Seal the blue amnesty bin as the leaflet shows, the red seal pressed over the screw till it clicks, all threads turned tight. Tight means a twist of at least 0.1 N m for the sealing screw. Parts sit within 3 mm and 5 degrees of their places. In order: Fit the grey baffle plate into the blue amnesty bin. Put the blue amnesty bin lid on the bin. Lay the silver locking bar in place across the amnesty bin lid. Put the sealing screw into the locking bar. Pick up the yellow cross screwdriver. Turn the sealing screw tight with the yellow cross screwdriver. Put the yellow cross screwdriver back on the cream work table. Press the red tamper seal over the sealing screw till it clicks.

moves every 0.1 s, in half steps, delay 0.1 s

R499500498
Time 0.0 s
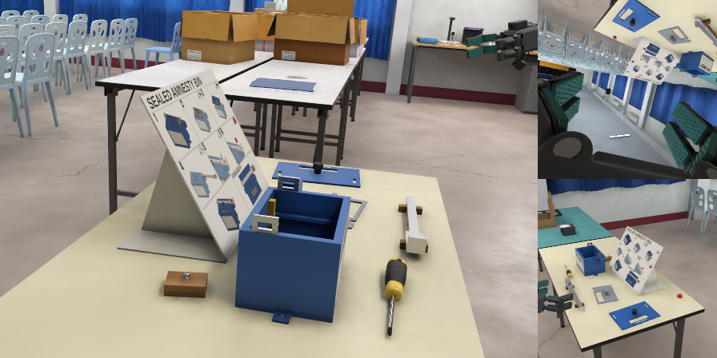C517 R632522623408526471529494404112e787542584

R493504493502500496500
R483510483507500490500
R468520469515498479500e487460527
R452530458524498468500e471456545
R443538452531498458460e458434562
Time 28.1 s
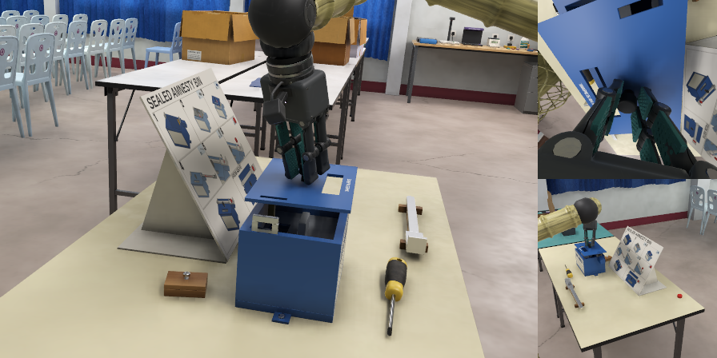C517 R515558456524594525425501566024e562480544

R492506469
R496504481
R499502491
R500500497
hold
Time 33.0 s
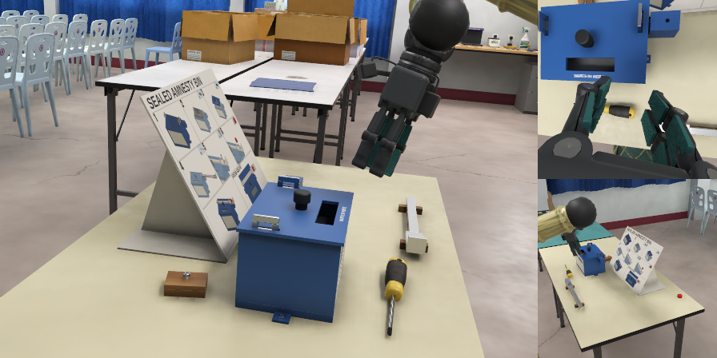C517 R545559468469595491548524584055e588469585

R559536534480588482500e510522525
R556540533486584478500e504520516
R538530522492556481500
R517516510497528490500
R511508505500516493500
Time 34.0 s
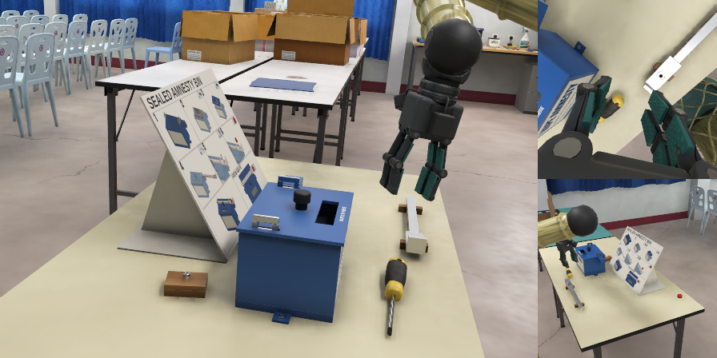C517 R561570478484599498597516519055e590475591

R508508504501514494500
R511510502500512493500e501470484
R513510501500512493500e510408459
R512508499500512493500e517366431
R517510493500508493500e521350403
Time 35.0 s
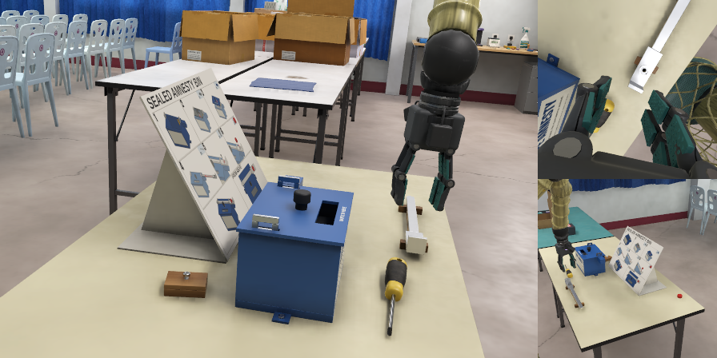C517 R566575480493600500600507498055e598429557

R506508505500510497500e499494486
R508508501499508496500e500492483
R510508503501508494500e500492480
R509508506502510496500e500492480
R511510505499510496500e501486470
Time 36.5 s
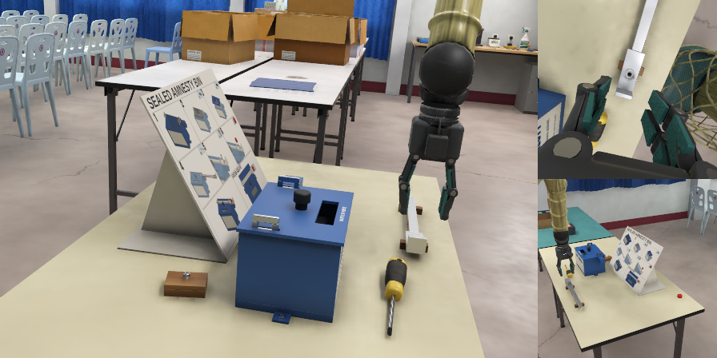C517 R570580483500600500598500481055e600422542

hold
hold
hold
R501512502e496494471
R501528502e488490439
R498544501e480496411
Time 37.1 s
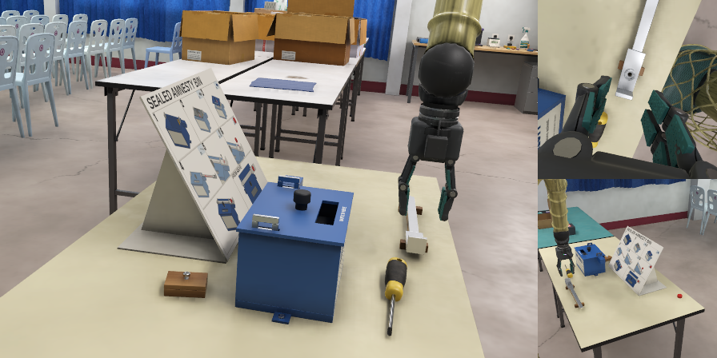C517 R570581483500600500598500480055e599421540

R497556502e474504395
R498556504e472512399
R500548503e474514413
R501534502e483512436
R500520500e492508459
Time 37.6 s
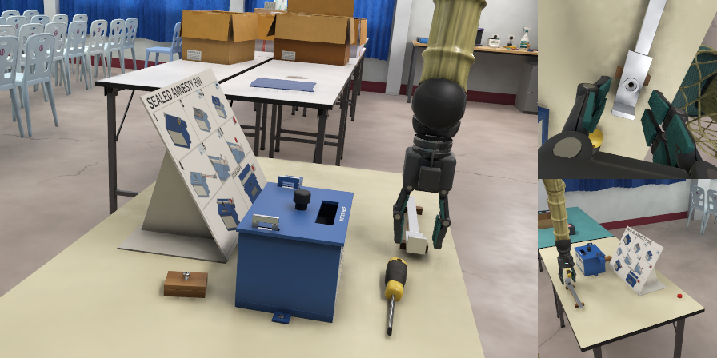C517 R569595484500600500598500480055e592423515

Re498502480
hold
R500500500
R500500500500500500460
R500500500500500500460e502500496
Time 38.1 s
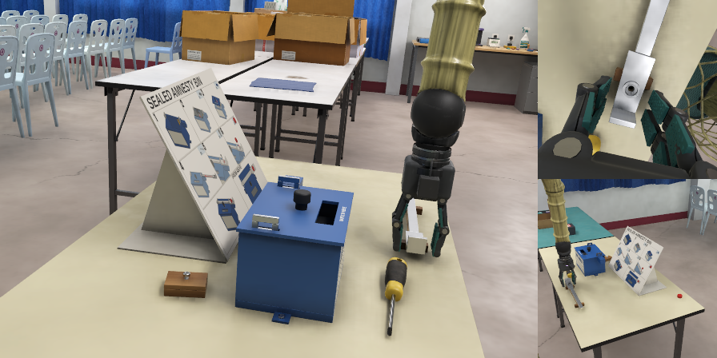C517 R569597484500600500598500480055e591424510

R500500500500500500460e502498489
R500502500500500500465e499500488
Re501500494
hold
hold
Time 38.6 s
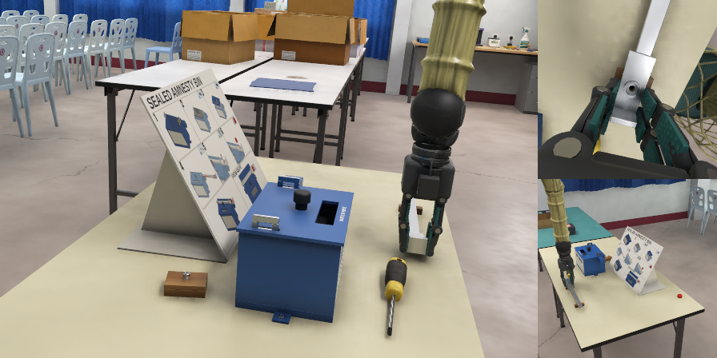C517 R569597484500600500598500481032e591424509

hold
R500492500
R500480500e516484506
R500462507500494500500e529472516
R500450517502486499500e539464534
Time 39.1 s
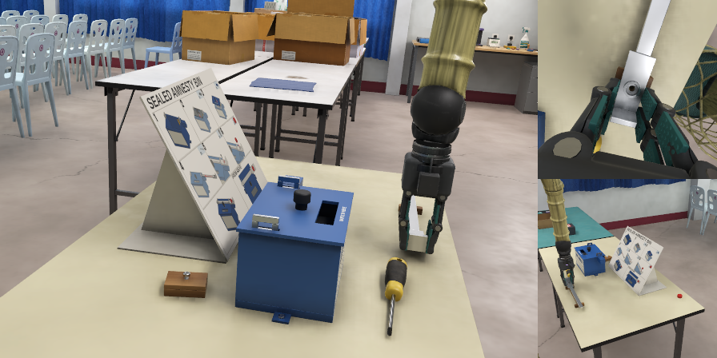C517 R569595484500600500598500481032e593422510

R500442534502472499500e544466572
R500442547500458500500e546474612
R498446558500444500500e545488640
R494450564502434499500e546504652
R487452564503428500500e548518655
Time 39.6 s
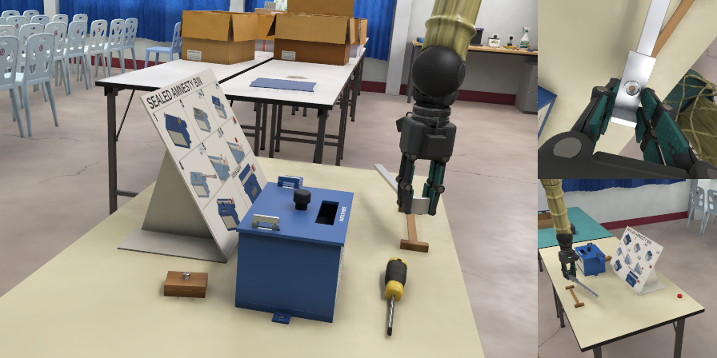C517 R569580494500600499599501514032e605415534

R484456563503422500500e547530651
R480458564503418500500e547542644
R476460562502414499500
R472464560502412499500
R468468558503414500500e539554598
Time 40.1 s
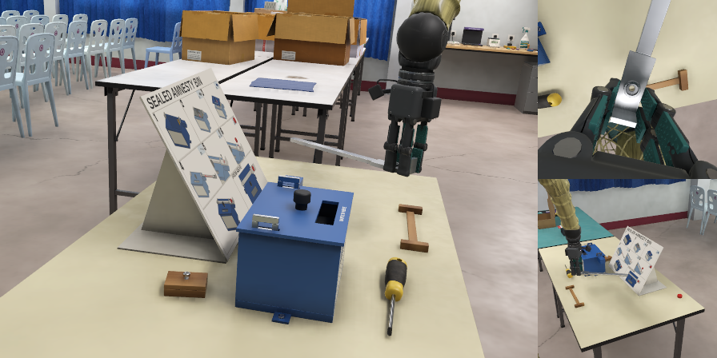C517 R564568512500600499561501579032e619424576

R467470556502414503500e534554584
R463474554501414502500e527552572
R459476552501416502500e518550559
R453480551503416500500e512550551
R447482550502414503500e505548541
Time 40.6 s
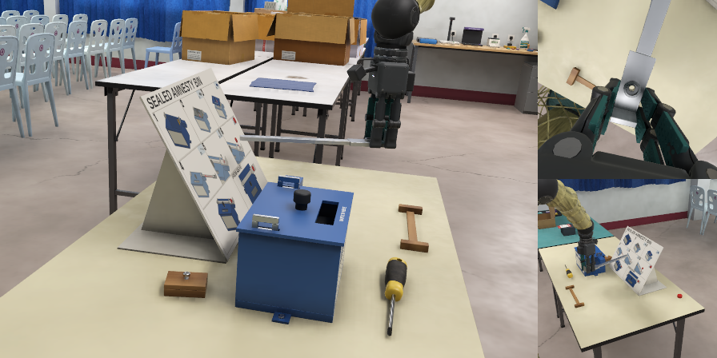C517 R555561527501600499482501598032e628440599

R442488549501414502500e499546533
R436492548501416502500e489544525
R428498544501420502500e480540517
R425504539501428504500e471538508
R432514529500442503500e468536503
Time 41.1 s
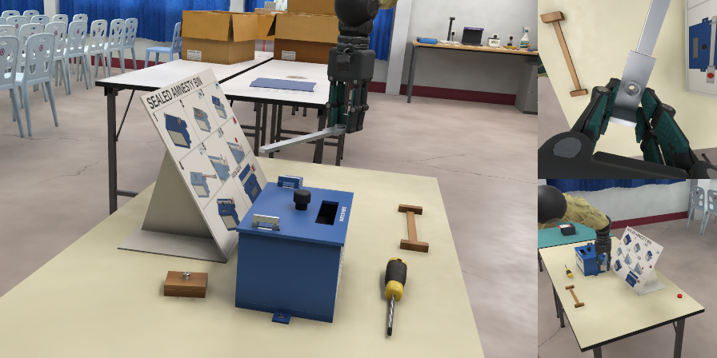C517 R538558541502600500416502554032e625453608

R444524521500456503500e467532499
R459532512500470503500e473526497
R479534505500486503500e479522498
R493530500500496503500
R499518498
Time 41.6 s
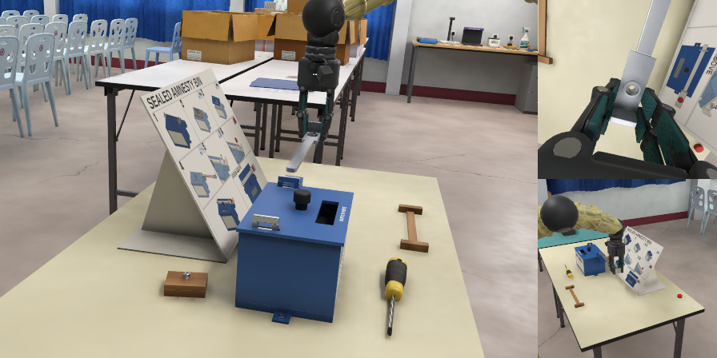C517 R524565547501600500402501520032e617461607

R500510497
R500502497500500500500
hold
hold
hold
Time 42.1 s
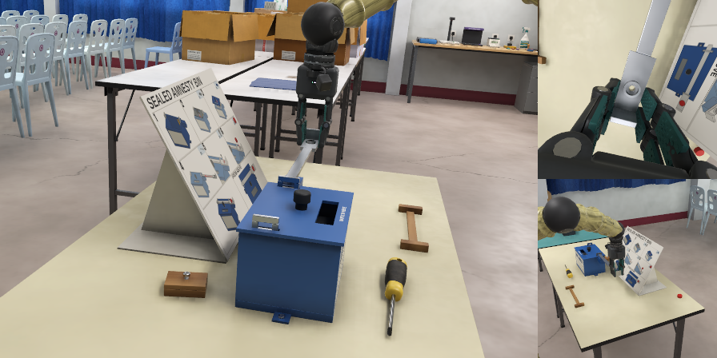C517 R524568546501600501402500519032e616462607

hold
R500502497498500501500
R499504496
R499504496497498500500
R499504496
R500502493
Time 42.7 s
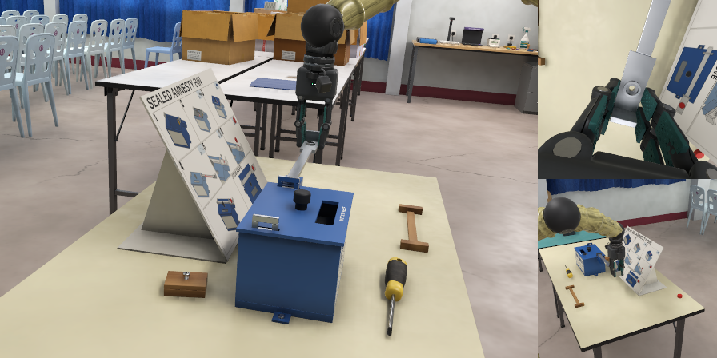C517 R524569546501600500402501518032e615462607

R499500488
R498498487
R499498488
R497498490
R497498490
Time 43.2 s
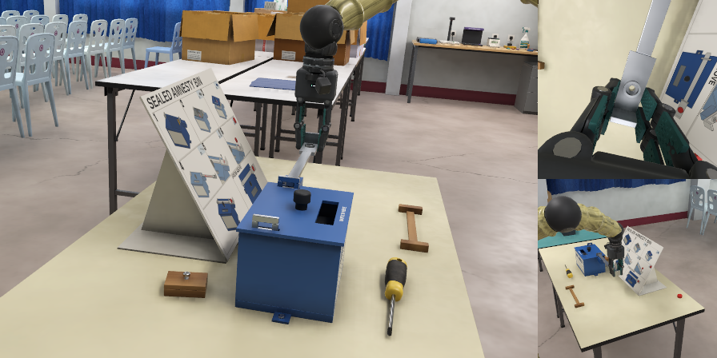C517 R523569543501600500402501519032e614462606

R500498493
hold
R502498499
R502498499498498501500
R500498497
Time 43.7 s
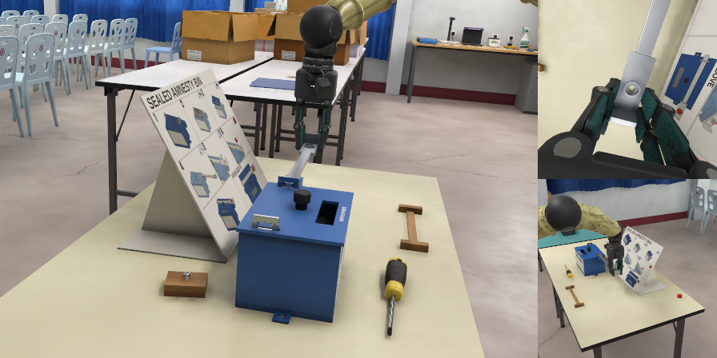C517 R523569542501600500402501519032e613461605

R499498491
R496498481
R494498465e481502487
R492498454e476500480
R490498445e470496472
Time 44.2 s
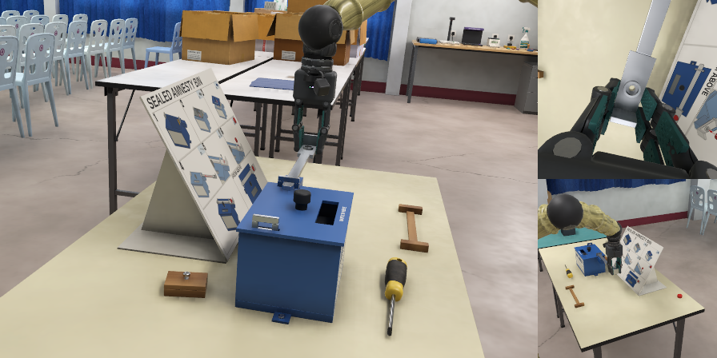C517 R522569537500600500402500519032e610461603

R490498438e467494467
R490498438e465494466
R490498438e467492465
R490498438e466496463
R489498437e466498463
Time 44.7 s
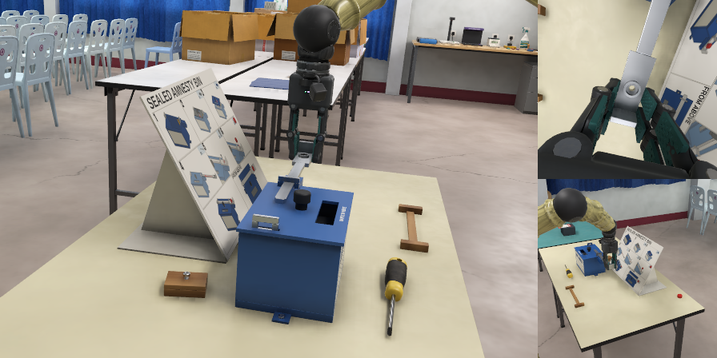C517 R519569521500600500402500519032e601459593

R489498437e466498463
R490498438e469498463
R489498444e473498465
R492498451e475500469
R494498465e482502478
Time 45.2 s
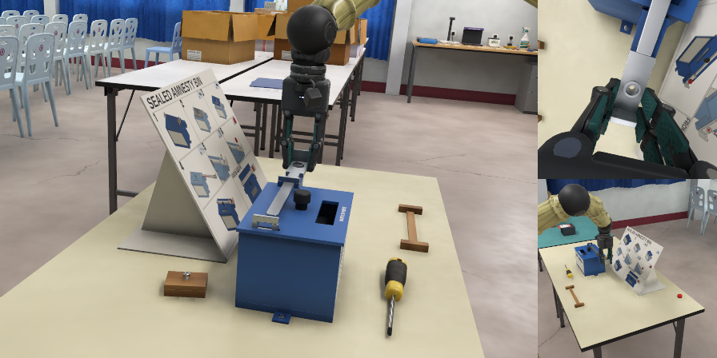C517 R516569504500600500402500518032e592458582

R498498477
R499498488
hold
hold
hold
R500498497
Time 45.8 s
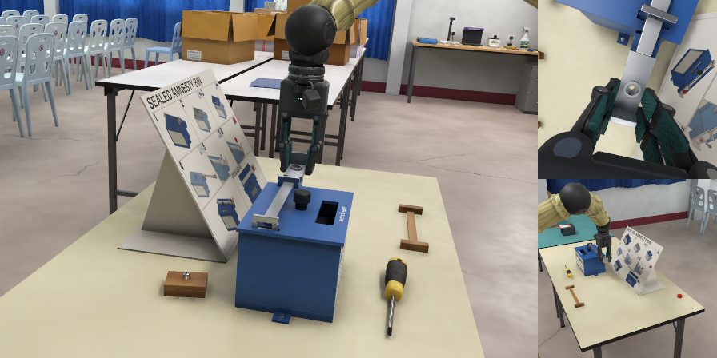C517 R515569500500600500402500518032e589457578

R500498493
R500498490
R499498488
R499498488
R499500488
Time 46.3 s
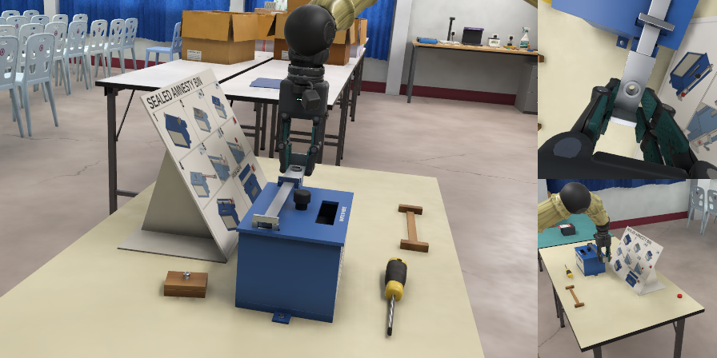C517 R515569498500600500402500518032e588457577

R500500490
R499498491
R497498490
R499498488
R500498490
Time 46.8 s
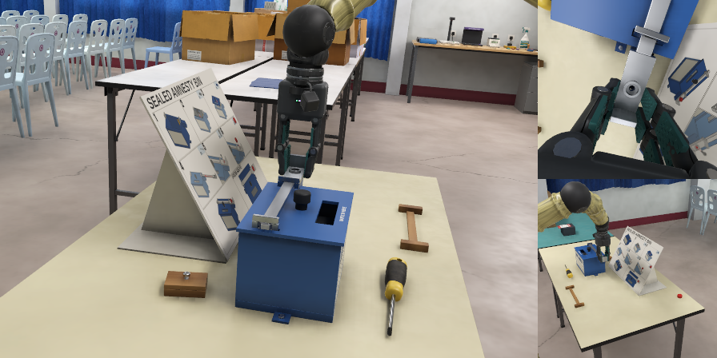C517 R514570495500600500402500519032e587457575

R499498491
R497498490
R499498488
R500498490
R500498490e497506500
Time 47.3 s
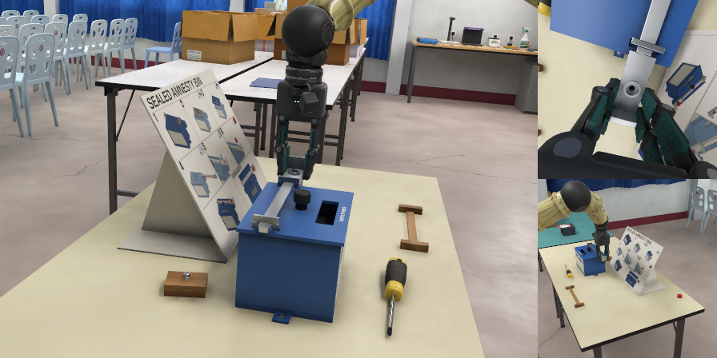C517 R514569493500600500402500519032e586457573

R499498491e496508501
R500500493
R500498493
R500498493
R499498491
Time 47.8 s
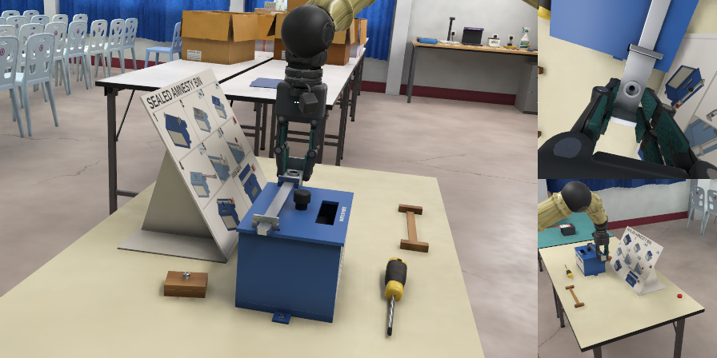C517 R513569491500600500402500519032e585457572

hold
R500498497
hold
hold
R500498497
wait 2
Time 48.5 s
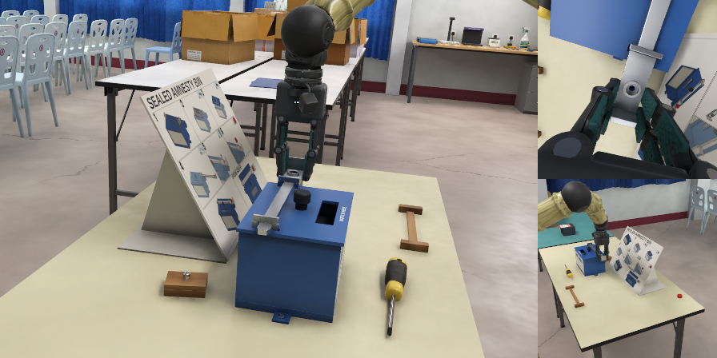C517 R513569491500600500402500519032e585457572

R500498500
hold
hold
R502498499
R502500499500500500512
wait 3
R500496500
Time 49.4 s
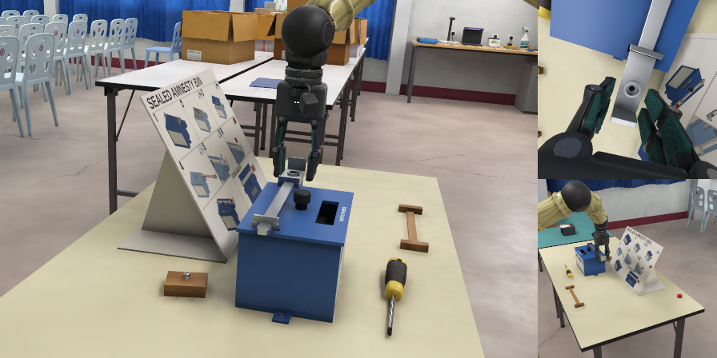C517 R513569491500600500402500519044e585457572

R500486497
R499472496
R494452492498504501500
R487438482498510504486e511474492
R470442462497522510500e503472473
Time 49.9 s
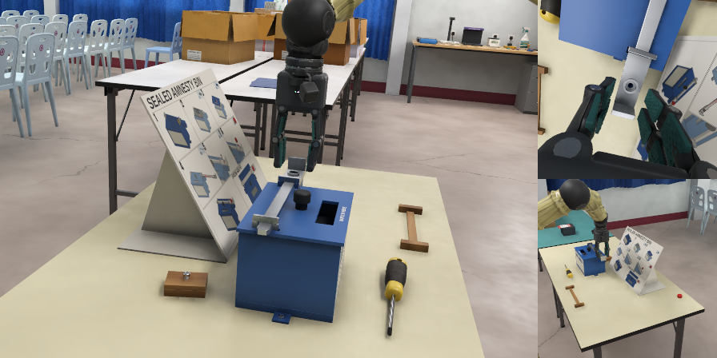C517 R513563491500600499402500520044e587454572

R452460443494536516500e489472451
R438486424491548521500e478474432
R428506414488558524500e471480415
R426524411484564519500
R427534412482568513500
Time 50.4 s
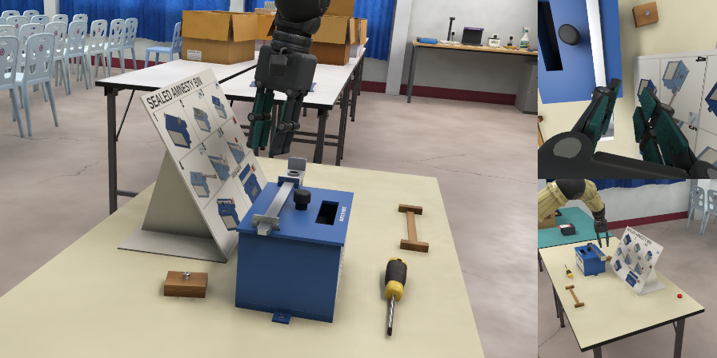C517 R499555474483599496417488555030e583447557

R428542414484570502500e450522393
R432548416486570491500e441550394
R433560420490566480500e436574391
R437566427497560475500e438590390
R449568436500552476500
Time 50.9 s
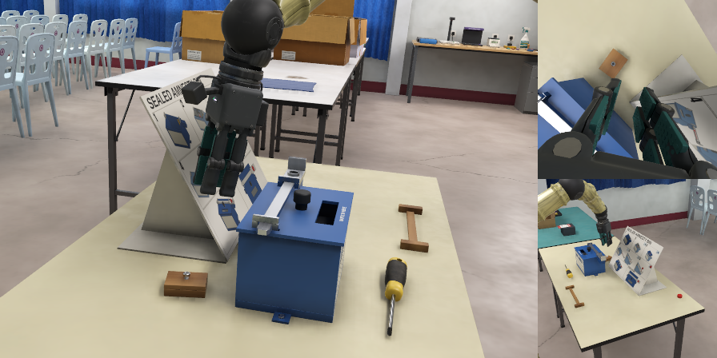C517 R480567451484599496467498594030e568457527

R461566449502542482500
R475552469502528489500
R488534484501516494500
R496516495
hold
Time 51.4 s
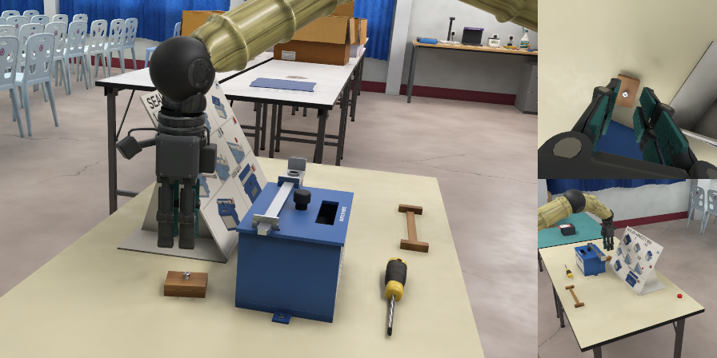C517 R470582439500600500501500600030e558477507

R500500500
hold
R500502500
R500510500
R500520500
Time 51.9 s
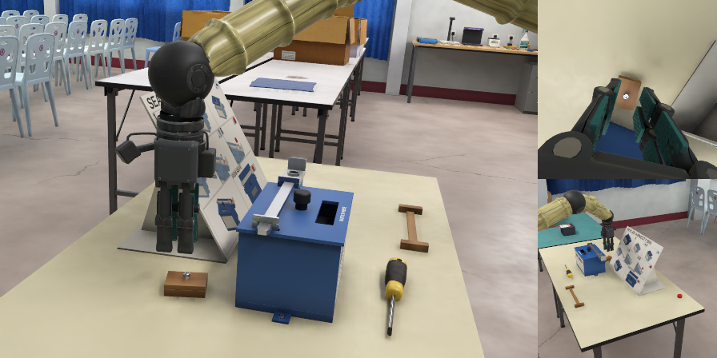C517 R470583439500600500501500600030e558478506

R500532500
R500540500e493526500
R500542500e493528500
R500534500e494522499
R500524500
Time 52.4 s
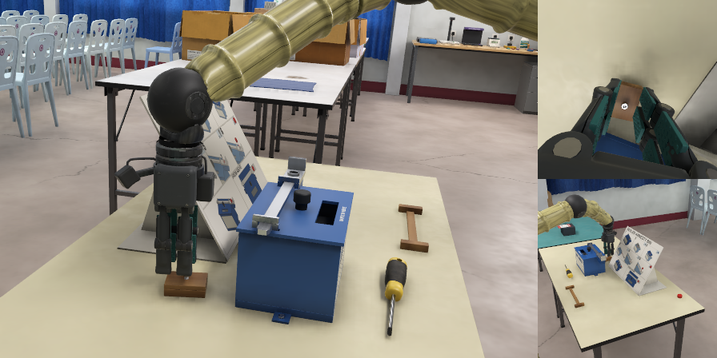C517 R470593439500600500501500600030e556483506

R500512500
R500504500
hold
R500500500500500500470
hold
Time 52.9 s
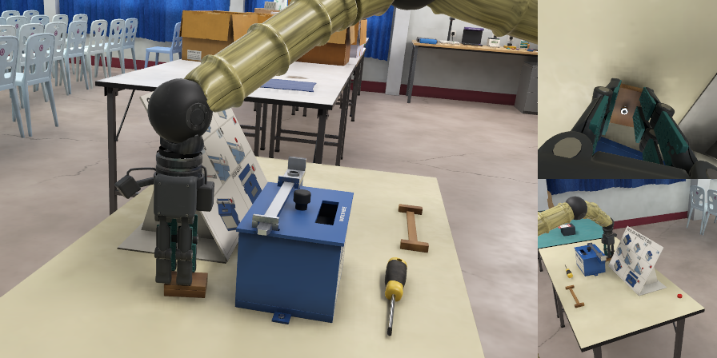C517 R470595439500600500501500600029e556485506

hold
hold
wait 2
R502494499
R502486499
R501472502
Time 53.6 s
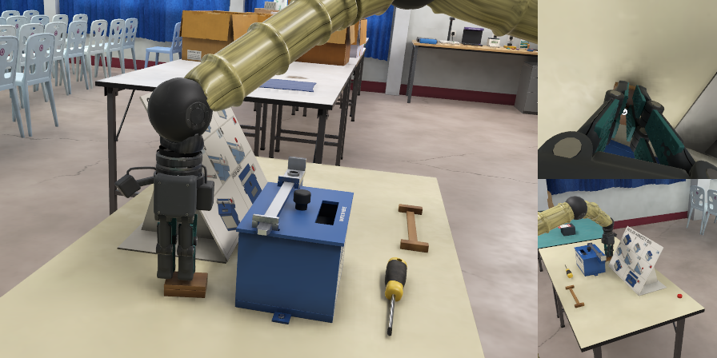C517 R470595439500600500501500600010e556485506

R502460503
R510444510500502503500
R521432522497504507500e522432541
R532424541497506512500e536408563
R545424556494506516500e547394575
